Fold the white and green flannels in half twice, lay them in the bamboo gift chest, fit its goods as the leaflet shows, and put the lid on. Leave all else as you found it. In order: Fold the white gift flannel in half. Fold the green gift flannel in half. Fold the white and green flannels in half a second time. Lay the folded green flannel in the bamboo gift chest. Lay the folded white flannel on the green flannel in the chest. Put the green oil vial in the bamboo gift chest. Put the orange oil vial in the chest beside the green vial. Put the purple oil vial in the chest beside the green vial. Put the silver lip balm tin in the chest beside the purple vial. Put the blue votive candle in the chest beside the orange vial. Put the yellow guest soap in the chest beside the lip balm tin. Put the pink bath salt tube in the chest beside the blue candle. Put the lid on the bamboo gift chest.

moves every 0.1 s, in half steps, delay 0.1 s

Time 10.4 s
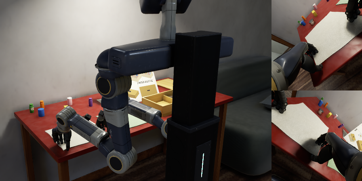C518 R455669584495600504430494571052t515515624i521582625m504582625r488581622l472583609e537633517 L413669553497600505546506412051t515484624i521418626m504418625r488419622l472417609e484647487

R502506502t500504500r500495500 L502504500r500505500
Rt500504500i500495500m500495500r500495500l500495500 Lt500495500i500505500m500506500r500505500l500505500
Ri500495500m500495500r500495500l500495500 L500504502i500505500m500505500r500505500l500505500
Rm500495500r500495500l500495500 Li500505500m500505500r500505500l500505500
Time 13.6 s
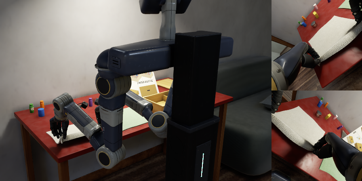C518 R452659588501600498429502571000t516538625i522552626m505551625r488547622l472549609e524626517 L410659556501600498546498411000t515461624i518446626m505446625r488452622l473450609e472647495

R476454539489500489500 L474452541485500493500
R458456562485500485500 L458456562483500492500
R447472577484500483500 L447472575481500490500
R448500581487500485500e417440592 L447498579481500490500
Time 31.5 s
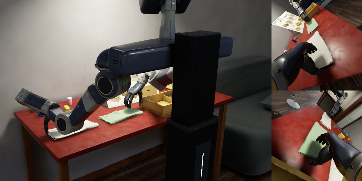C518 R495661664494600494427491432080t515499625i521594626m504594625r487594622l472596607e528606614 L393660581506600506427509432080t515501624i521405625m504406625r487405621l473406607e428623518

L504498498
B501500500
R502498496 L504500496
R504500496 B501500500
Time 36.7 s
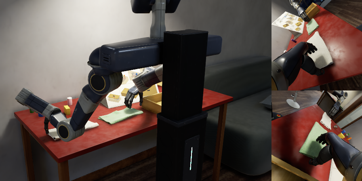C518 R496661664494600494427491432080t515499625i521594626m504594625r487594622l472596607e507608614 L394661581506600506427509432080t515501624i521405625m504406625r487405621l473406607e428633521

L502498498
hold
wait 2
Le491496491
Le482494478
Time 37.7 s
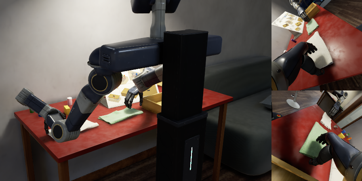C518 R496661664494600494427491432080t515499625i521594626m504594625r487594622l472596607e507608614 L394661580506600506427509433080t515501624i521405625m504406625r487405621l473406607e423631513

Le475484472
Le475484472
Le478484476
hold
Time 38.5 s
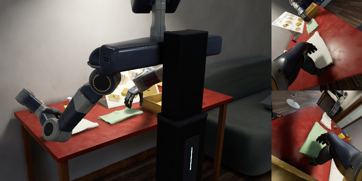C518 R496662663494600494427491432079t515500625i521594626m504593625r488594622l472595607e507608614 L394662580506600506427509432078t515500624i521407625m504407625r487406621l473407608e418628507

R496532496t500504500i500496500m500495500r500495500 L498534498t500493500i500506500m500505500r500506500l500505502
R498530496t500504500i500496500m500495500r500495500l500495501 L498532498t500494500i500506500m500505500r500506500l500505500
R500526498t500504500i500496500m500495500r500495500l500493501 L500526498t500494500i500506500m500505500r500505500
R502518498t500504500i500496500m500495500r500495500l500494501 L502518500t500495500i501506500m500505500r500505500l500503500
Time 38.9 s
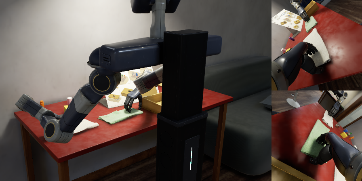C518 R495668663494600493427491432069t515505625i521589626m504587625r488588622l473589609e508610614 L393668580507600506427509432064t515492624i520414625m504413625r488414621l473414610e419629507

R504512498t500504500i500496500m500495500r500495500l500495500 L502512500t500495500i501505500m500505500r500505500l499504500
R502514498t500505500i500495500m500495500r500495500l500495500 Li500505500m500505500r500505500l500505500
Rm500495500r500495500 L502512500500500498500t500495500i500505500m500505500r500505500l500504500
R500514500496500502500t501506500i500495500m500495500r500495500l500496500 Lt500494500i500505500m500505500r500505500l500504500
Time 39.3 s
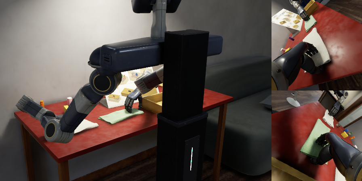C518 R495669663494600495427492432062t515506624i521584625m504582625r488581622l472581609e509611614 L393669580506600506427509432057t515490624i521419625m504418625r488421621l473420609e419629507

Ri500495500m500495500r500495500l500495500 L502512500502500496500i500505500m500505500r500505500l500505500
R502512498496500504500t500507500i500495500m500495500r500495500 Li500505500m500505500r500505500
R502512498i500495500m500495500r500495500l500496500 L502512500504500496500t500493500i500505500m500505500r500505500l500504500
R502514498494498505500t500507501i500495500m500495500r500495500l500495500 Li500505500m500505500r500505500l500505500
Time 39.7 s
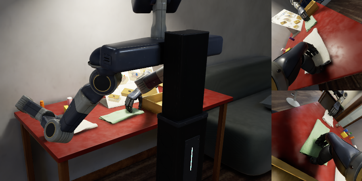C518 R495669663493600494427491433057t515506624i521580626m504578625r488576622l472576609e509610614 L393669580507600507428510432052t516490624i521423625m504423625r488426621l473424609e419629507

R500514498494498505500t500507501i500495500m500495500r500495500l500495500 L504514500504500496500t499498500i500505500m500505500r500505500
R500514498495500507500i500495500m500495500r500495500l500495500 L504514500503500494500i500505500m500505500r500504500l500505500
R500514496493500507500i500494500m500495500r500495500l500495500 L504514500503500494500i500505500m500505500r500504500l500505500
R500516496493500507500i500494500m500495500r500494500l500495500 L502514500505500493500i500505500m500505500r500504500l500505500
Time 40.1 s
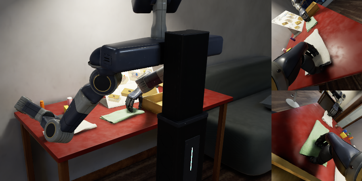C518 R495668664491599492427488433050t516507625i521573626m504572625r488569622l472570609e511610616 L393669580509599509428512432047t515490624i521429625m504428625r488432621l472431609e419629507

R500516496493500507500i500494500m500495500r500494500l500495500 L502514500505500491500i500505500m500505500r500504500l500505500
R500518496491498509500t499507500i500494500m500495500r500494500l500495500 L502516500505500491500t499498501i500505500m500505500r500504500l500505500
R500518496489498511500t499508500i500494500m500495500r500494500l500495500 L504516500507500491500i500506500m500506500r500504500l500505500
R500520496489500511500t499508500i500494500m500494500r500494500l500494500 L504518500509500489500i500506500m500506500r500504500l500505500
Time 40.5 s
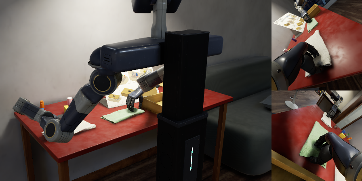C518 R496668664488599489428484433043t516508624i521566626m504566626r488562622l472563609e513609618 L393668580512599512429517432041t516491624i521435626m504434626r488437621l472437609e419629507

R500520496487500511500t499509500i500493500m500494500r500494500l500494500 L502520500511500487500i500506500m500506500r500504500l500505500
R497522494485500513500i500493500m500494500r500494500l500494500 L502522500511500487500i500506500m500506500r500504500l500506500
Rt500510500i500493499m500494499r500494499l501494500 L504522502507502489500i500506500m500506500r500505500l500506500
R495524492491498509500i500493499m500494499r500494499l501494500 Li500506499m500506499r500505500l500506500
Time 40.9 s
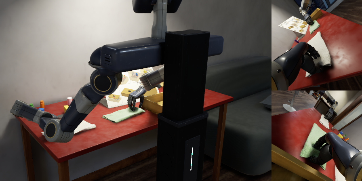C518 R496668664483597485428477434036t515509624i521559626m504559626r488555622l472557609e515608620 L392667580516597517430524433034t516490624i521441626m504441626r488442621l472443609e419629508

R493526493493498507500t500511500i500494500m500495500r500494500l500494500 Li500507499m500506499r500505500l501506500
R493526491t500512500i500495500m500496500r500495500l500495500 L506524501503500494500m500506499r500505500l501505500
Rt499512500i500494499m500496500r500496500 Li500505500m500505500r500505500
R493522489494498505500t499513500i500494499m500495500 L506522503i500504500m500505500r500505500
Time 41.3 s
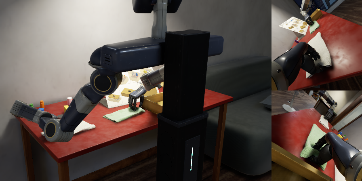C518 R496668664482597485428477434028t516510624i521552626m504553625r487549622l472550610e516608621 L392667580517597517429524433028t516490624i521448625m504447625r488448622l473450610e419628508

R488510483500498496500t499514500i500495499m500495500 L513508509496500502500i500505499m500505500r500504500
R482494480507500489500t500514500m500495500 L517494514489500511500t500484499m500502499r500503500
R482474482513500485500t500512500e447498455 L517476514485500513500t501469496i499510496m501505497
R488460481517500484500t500511500 L519462510483500516500t503460490i498515493m501508496
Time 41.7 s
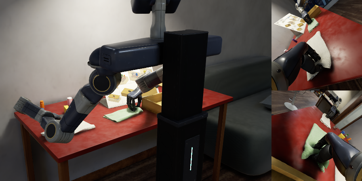C518 R493666662491599491427487433011t515522625i521548625m504548626r487547622l472549610e507609614 L394666583509599509428513432009t515478624i521454624m504452624r487453622l473451609e420629508

R490460481517500484500t500512500 L519460508486500517500t503466489i498516492m501510496e486486503
R490468485515500485500t500512498i500497499m500497499 L517466508487500515500t503470489
R493482493t502524493i499490495m500494496 L509480505493500509500t503469489
R498494498502498498500t503535486i498483492m501490494 Lt503469488
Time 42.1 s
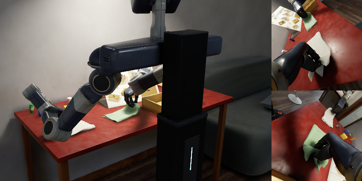C518 R491659659501600501427502432007t515527626i522548625m504548627r487547622l472549610e501610606 L397659584499600500428499431002t516472623i521454624m505455624r488453622l473451609e418627508

Rt504538484i497482491m501489494 Lt503469488
R502500498500500500500 L502500500500500500500t503469488
Ri498481491
hold
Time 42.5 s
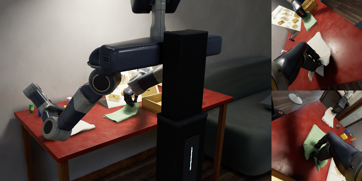C518 R491659659501600501427502432004t516530625i521548625m508548626r487547622l472549610e500609606 L397659584499600499427498431002t516471624i521453624m505455625r488453622l473451609e417627509

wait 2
R502500500
L502498500
R495482490504500496500e481484488 L515480507496500504500
R484458475507500491500e457464468 L530458519491500509500
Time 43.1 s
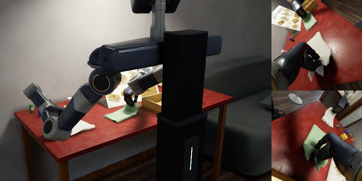C518 R491658659503600502427504432004t516529625i521547625m508548626r487547622l472549610e499608605 L398657585498600498428497431002t516471624i521453624m505455625r488453622l473451609e417627509

R470448457511500489500e444462445 L547450532489500511500
R458452442513500487500m497490494e445470427 L564452540487500513500
R449470435515500485500e449474412 L575468549485500515500
R445492431514500483500e454470402 L578492555486500517500
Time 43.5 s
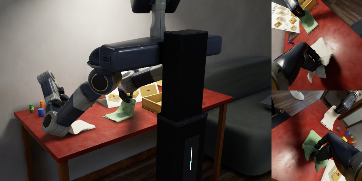C518 R484648650511599511427515433004t516529625i521547625m508548626r487547622l472549610e489602594 L408648592489599489428485432002t516471624i521453624m505455625r488453622l473451609e415624515

R445516435514500483500e471486406 L572516557486500517500
R448532445516500482500e490512417 L564532554484500518500
R456546462516500482500e502524440 L547544550485500515500
R462552478513500487500 L532552543487500513500
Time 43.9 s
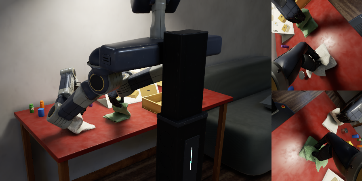C518 R471654636526594524431535436004t516529625i521547625m508548626r487547622l472549610e483602570 L423654605475594476432465436002t516471624i521453624m505455625r488453622l473451609e418620530

R469548487509500489500 L521550534491500511500
R475540490509500491500 L515540527493500511500t503469488
R485524493 L510524515
R498508496
